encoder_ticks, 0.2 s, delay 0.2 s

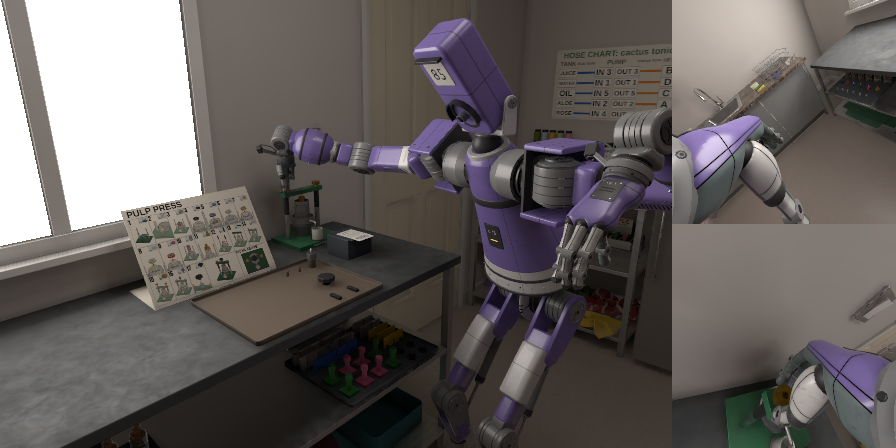R joints 76 79 -24 53 30 -100 77, 324 -770 224, 1 0 -100, -48 -88 0, 27, tips 11 24 124, 24 66 125, 6 67 125, -10 41 62. L joints 114 113 -59 122 96 -78 17, 331 452 321, 0 0 -100, -100 -9 0, 96, tips 15 12 123, 21 -106 124, 4 -106 125, -13 -107 122. Torso joints 431. Base. Camera 980 881 611, -45 -85 -29, -88 47 -3
2915,2943,1774,2655,2390,907,2926,27,11,24,124,24,66,125,6,67,125,-10,41,62,3348,3339,1372,3441,3145,1156,2236,96,15,12,123,21,-106,124,4,-106,125,-13,-107,122,431,0,0,2048

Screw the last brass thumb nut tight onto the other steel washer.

2802,3230,1491,2836,2903,1362,2614,30,13,25,124,24,70,125,6,69,125,-10,41,63,3347,3338,1370,3442,3144,1157,2237,96,15,12,123,21,-106,124,4,-106,125,-13,-107,122,432,0,0,2048
